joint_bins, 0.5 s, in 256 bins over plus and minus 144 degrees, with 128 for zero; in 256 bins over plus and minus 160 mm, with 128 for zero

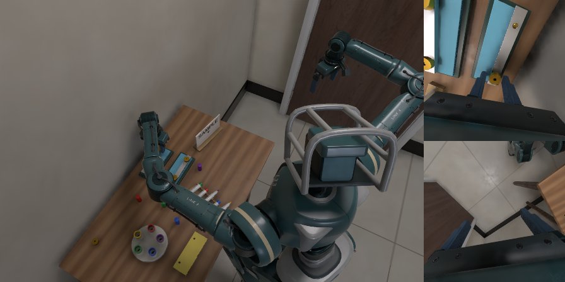R joints -3 114 14 102 115 -95 16, 367 -445 244, 0 0 -100, 0 100 0, 110. L joints 90 26 -97 50 95 -83 -33, 620 238 50, 1 -1 -100, 84 54 0, 34. Torso joints 297. Base. Camera -98 441 1158, 46 -31 -83, -58 -81 -2

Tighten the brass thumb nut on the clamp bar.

128 128 128 128 128 128 128 255 128 128 127 127 129 128 182 80 128 128 128 128
